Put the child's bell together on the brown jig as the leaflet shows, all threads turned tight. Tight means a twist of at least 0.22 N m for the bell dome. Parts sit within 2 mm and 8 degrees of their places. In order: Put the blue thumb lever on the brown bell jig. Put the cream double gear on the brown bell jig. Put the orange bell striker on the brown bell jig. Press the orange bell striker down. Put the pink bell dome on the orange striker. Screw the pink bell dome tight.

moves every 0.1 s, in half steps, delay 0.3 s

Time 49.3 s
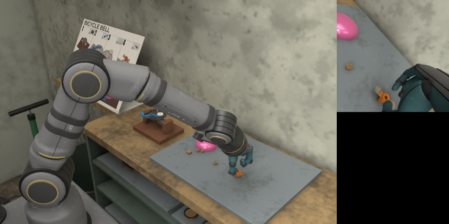C528 R541649441500600500575500567013t514522591i514557592m505537562e456564411

hold
Rt500503500i500497500
Rt500505500i500495500
Ri500495500
Ri501495500
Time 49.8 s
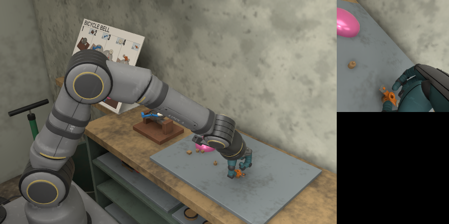C528 R541651441500600500575500566012t514522591i514557592m505537562e457564410

Ri501494500
Ri501494500
Rt500497500i500494500
Rt500499499i500499499
Rt500501498i500499498m500500499
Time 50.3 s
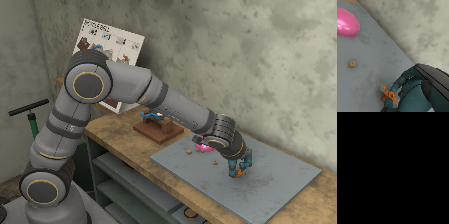C528 R540651441500600500575500566004t514526591i515549592m505537562e457564410

Rt501503499i501498498m500500498
Rm500500497
hold
Rm500500498
Rt500502499
